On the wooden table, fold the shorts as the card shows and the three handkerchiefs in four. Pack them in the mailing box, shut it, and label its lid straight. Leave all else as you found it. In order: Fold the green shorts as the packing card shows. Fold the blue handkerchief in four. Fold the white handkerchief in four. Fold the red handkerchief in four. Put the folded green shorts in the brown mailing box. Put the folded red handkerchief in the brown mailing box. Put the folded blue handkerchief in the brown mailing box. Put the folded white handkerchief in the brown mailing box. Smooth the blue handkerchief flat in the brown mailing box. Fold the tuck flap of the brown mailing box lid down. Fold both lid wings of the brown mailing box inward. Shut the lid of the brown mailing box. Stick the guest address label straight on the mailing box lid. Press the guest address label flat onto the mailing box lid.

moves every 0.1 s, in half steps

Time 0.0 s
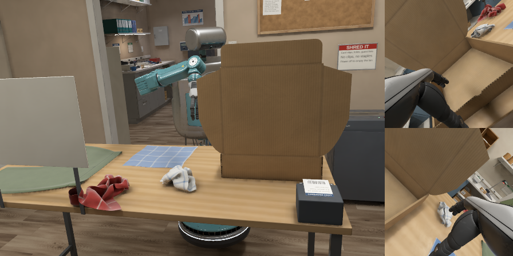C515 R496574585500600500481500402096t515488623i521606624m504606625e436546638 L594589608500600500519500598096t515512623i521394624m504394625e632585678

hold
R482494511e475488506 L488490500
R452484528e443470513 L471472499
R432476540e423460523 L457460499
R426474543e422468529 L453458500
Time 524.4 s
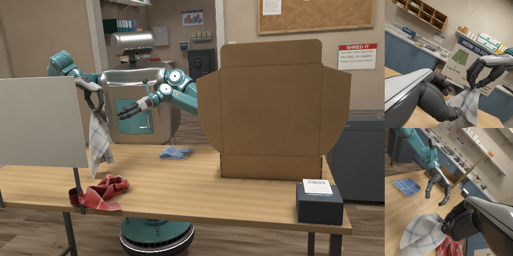C515 R394558564500600500597500476000t517542622i521557625m504556624e338529626 L417567575407534486485500599041t515481625i521425626m504425626e520585622

R495494505500518500500 L502502500498500502500
R493492507500522500500 L502502500
R493490507500524500500 L502502500500500502500
R493490507500524500500 L504502497500500502500
R493492507500522498500 L504502497501502504500
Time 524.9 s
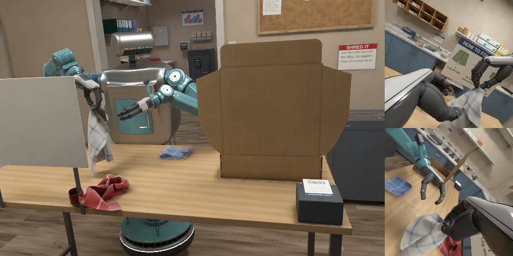C515 R392556566500600500590500457000t517542622i521557625m504556624e331527629 L417567575406532486485500599041t515481625i521425626m504425626e521586623

R493492507500522500500
R493490507500522500500 L504502497500500502500
R495492505500522500500 L504502497498500502500
R493492505500524500500e485478517 L504502499498500502500
R493490507500524500500 L502502500
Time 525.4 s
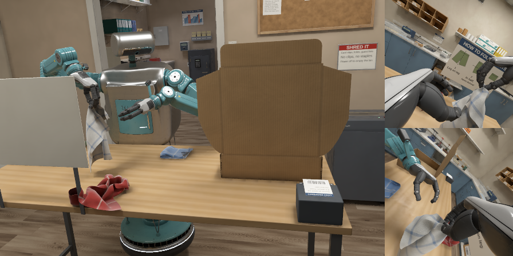C515 R390554567500600500579500439000t517542622i521557625m504556624e326524633 L418567575406530486486500599041t515481625i521425626m504425626e523586625

R493490507500522500500 L502502500500500502500
R493492507500522500500 L502502498501502504500
R493492505500522500500 L504502497
R493492505500522500500 L504502499498500502500
R495492507500522500500 L502502500498500502500
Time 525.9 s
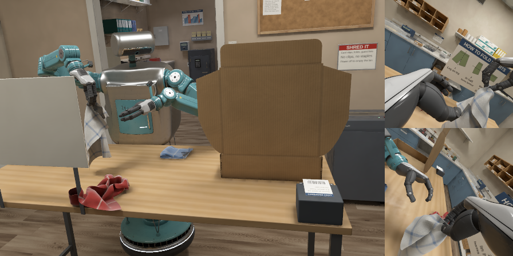C515 R389551569500600500565500424000t517542622i521557625m504556624e323519636 L419568574405528487486500599041t515481625i521425626m504425626e524586626

R495490507500524500500 L502500498
R493490507500524500500 L504500497500500502500
R491492508500522500500 L504502499501500504500
R493492507500522500500 L502502500
R495492505500522500500 L502502498498502502500
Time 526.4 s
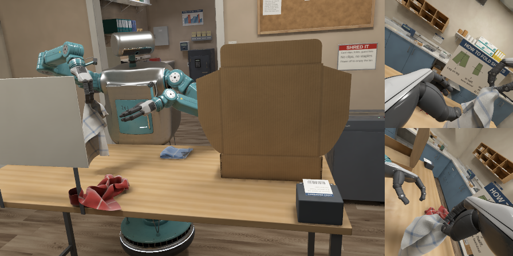C515 R387549571500600500549500413000t517542622i521557625m504556624e322514639 L419568574404526487487500599041t515481625i521425626m504425626e524586628

R495492505500522500500e502476512 L504502497498502502500e509492505
R493490507500524500500 L504502497500500502500
R493490507500524500500 L502502500500500502500
R493492507500522500500 L502502500501500504500
R493492507500522500500 L504502497
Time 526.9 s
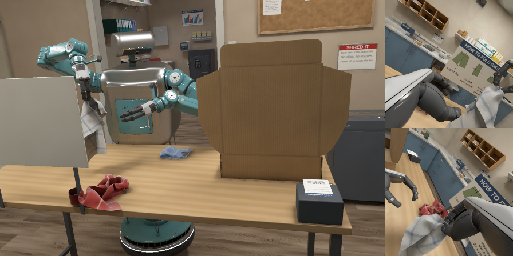C515 R385547572500600500527500404000t517542623i521557625m504556624e322509642 L420568574403523488487500599041t515481625i521425626m504425626e526586629

R493492507500522500500 L504502497498500502500
R495490505500522500500 L502502500498502502500
R495490505500524500500 L502502500
R495492507500522500500 L504502497500500502500
R495496505500514500500
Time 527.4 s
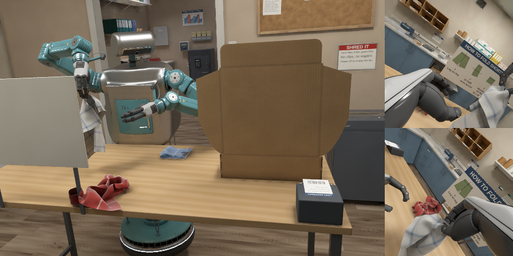C515 R384545574500600500509500400000t517542623i521557625m504556624e324505644 L421569573403521488488500599041t515481625i521425626m504425626e527586630

hold
hold
hold
hold
hold
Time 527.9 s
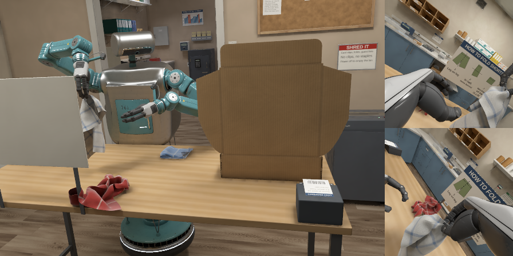C515 R383545574500600500507500400000t517542623i521557625m504556624e324505644 L421569573403521488488500599041t515481625i521425626m504425626e527586630

hold
hold
hold
hold
hold
hold
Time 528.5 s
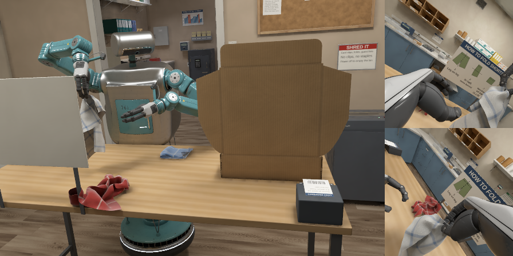C515 R383545574500600500507500400000t517542623i521557625m504556624e324505644 L421569573403521488488500599041t515481625i521425626m504425626e527586630

hold
hold
hold
hold
hold
hold
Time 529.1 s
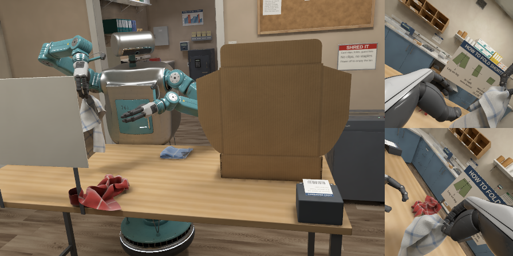C515 R383545574500600500507500400000t517542623i521557625m504556624e324505644 L421569573403521488488500599041t515481625i521425626m504425626e527586630

L483498497500500502500t500499500m500501500
L467498495i500501500
L460498492498500502500
L460498492499500504500t500499500i500502500
L462498492i500501500m500501500
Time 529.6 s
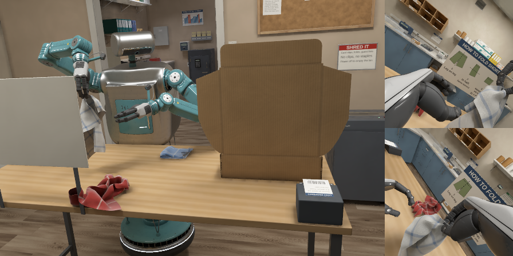C515 R383545574500600500507500400000t517542623i521557625m504556624e324505644 L413568572402519488488500599039t515481625i521427626m504426625e518592626

L462498492500500502500
L460500492500500502500
L461504494
L463508496e463514486
L463508498
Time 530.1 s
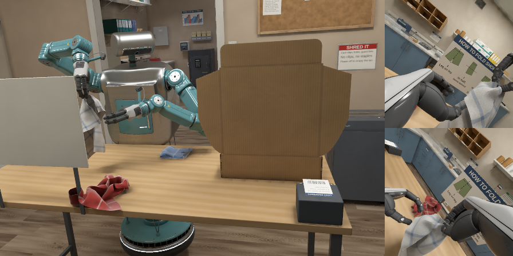C515 R383545574500600500507500400000t517542623i521557625m504556624e324505644 L403569570402517488488500599038t515480625i521427626m504427625e507597621

L463506496
L465506496
L477504498
hold
hold
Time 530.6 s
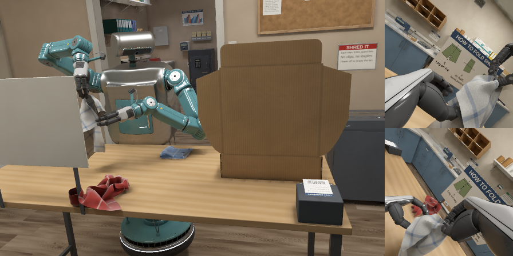C515 R383545574500600500507500400000t517542623i521557625m504556624e324505644 L396570569402517488488500599038t515480625i521427626m504427625e499600619

hold
hold
hold
hold
L502500498
hold
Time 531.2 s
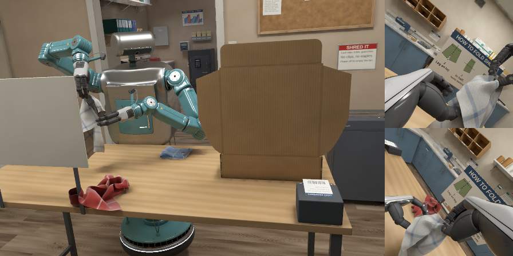C515 R383545574500600500507500400000t517542623i521557625m504556624e324505644 L396570569402517488488500599038t515480625i521427626m504427625e500600619

hold
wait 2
L496504503t500499500i500502500m500501500
L493506505t500495499i500505499m500502499
Lt500498500m500502500
Lt500495500i500505500m500505500
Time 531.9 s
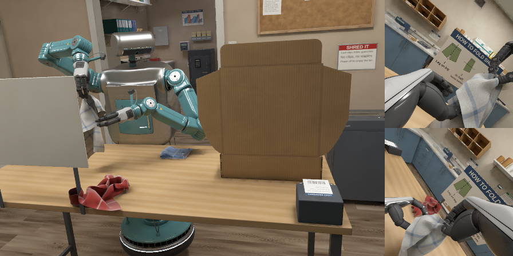C515 R383545574500600500507500400000t517542623i521557625m504556624e324505644 L395571570402517488488500599033t515477624i521431625m504428625e499600620

hold
Lt500496500m500505500
Li500502500m500501500
Lt500494499i500505499m500502500
Lt500499500i500502500m500501500
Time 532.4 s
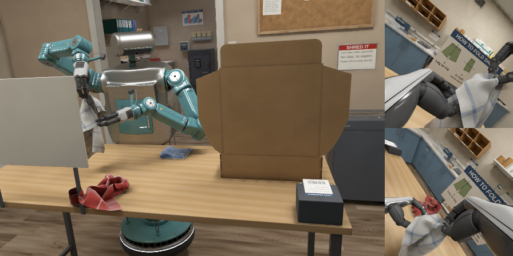C515 R383545574500600500507500400000t517542623i521557625m504556624e324505644 L395571570402517488488500599024t516473624i521435626m504433625e499600620

Lt500499500i500502500m500503500
Lm500501500
Lt500495499i500504499m500502499
Lt500499500i500501500m500501500
Lt500497499i500503499
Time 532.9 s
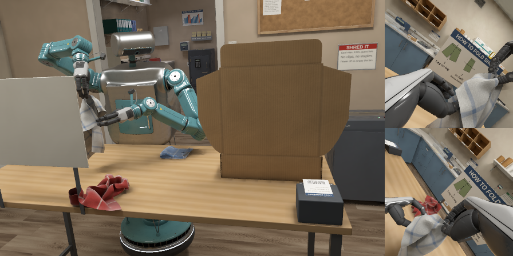C515 R383545574500600500507500400000t517542623i521557625m504556624e324505644 L395571570402517488488500599017t516469624i521439625m504436625e499600620

Lt500500501i500499500m500501500
Lt500499500i500501500
Lt500496499i500503499m500501499
Lt500497500i500502500m500504500
Li501500500m500500501
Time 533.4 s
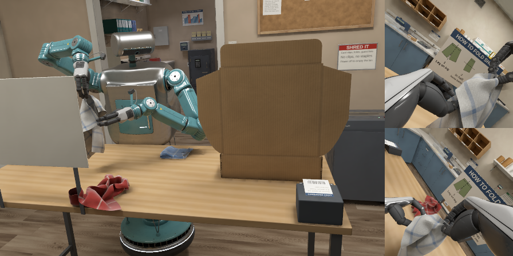C515 R383545574500600500507500400000t517542623i521557625m504556624e324505644 L395571570402517488488500599012t516466624i521441625m504438625e499600620

Lt500496499i500501500m500501500
Lt499501500i500498500
Lt500498500i500501500m500502500
Lt499502501i500500501
Lt500500501m500499500
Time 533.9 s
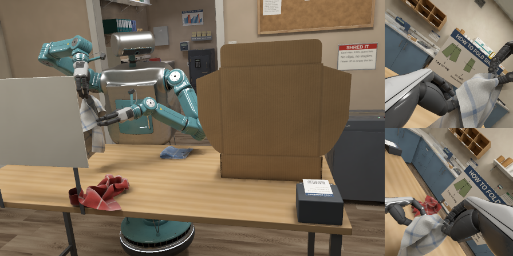C515 R383545574500600500507500400000t517542623i521557625m504556624e324505644 L395571570402517488488500599010t515466624i521441625m504440625e499600620

Lt500495499i500503499m500502499
Lt500498500i500502500m500501500
Lt500495499i500504499m500503500
Lt500500501i500501501m500503501
Lt500498500i500501500m500501500
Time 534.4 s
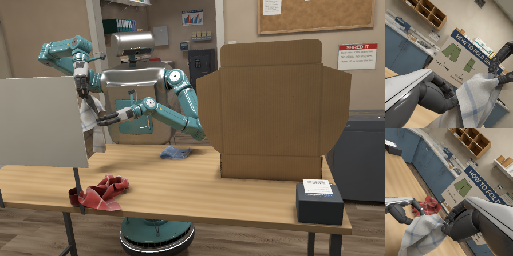C515 R383545574500600500507500400000t517542623i521557625m504556624e324505644 L395571570402517488488500599004t515462624i521444625m504442625e499600620

Lt500495498i500503499m500501499
Lt500501500i500499500m500501500
Lt500499500i500502500m500502500
Lt500499501i500503501m500504501
Lm500505500
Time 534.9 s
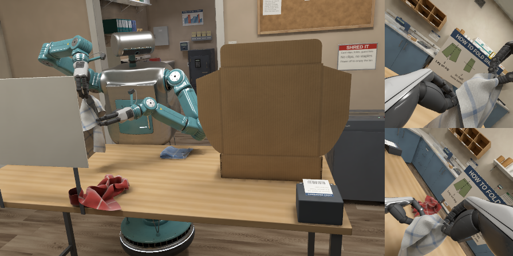C515 R383545574500600500507500400000t517542623i521557625m504556624e324505644 L395571570402517488488500599001t515460624i521446626m504444625e499600620

Lt500497500i500505499m500505500
Lt500495500i500507498m500506499
Lt500494500m500506500
Lt500499500m500506500
Lt500493498m500502499
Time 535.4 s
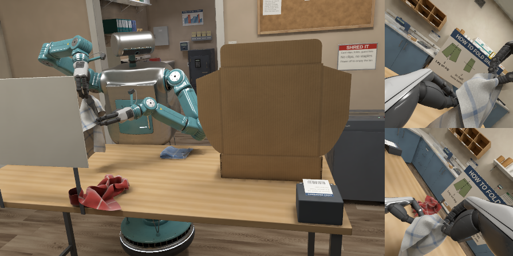C515 R383545574500600500507500400000t517542623i521557625m504556624e324505644 L395571570402517488488500599000t515462626i522448626m504451627e499600620

Lt501488496i499508498m500503498
Lt501484495i498509497m501503497
hold
hold
hold
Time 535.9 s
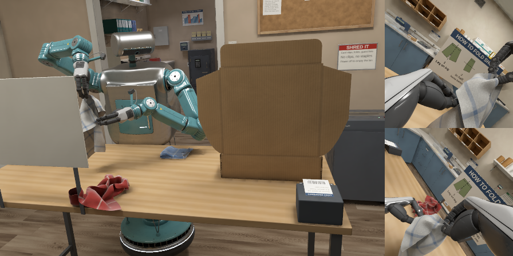C515 R383545574500600500507500400000t517542623i521557625m504556624e324505644 L395571570402517488488500599000t514461626i521449626m505451625e499600620

hold
hold
hold
hold
hold
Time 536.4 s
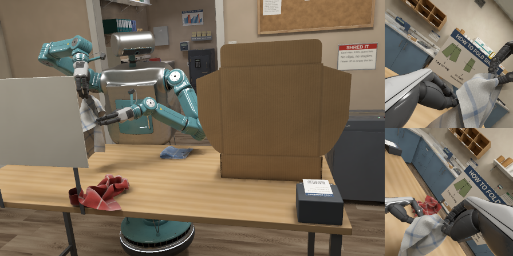C515 R383545574500600500507500400000t517542623i521557625m504556624e324505644 L395571570402517488488500599000t514461626i520449626m505451625e499600620

hold
L510492498500502490500
L520482497501506482500
L526478496502506477500
L526478496502506475500
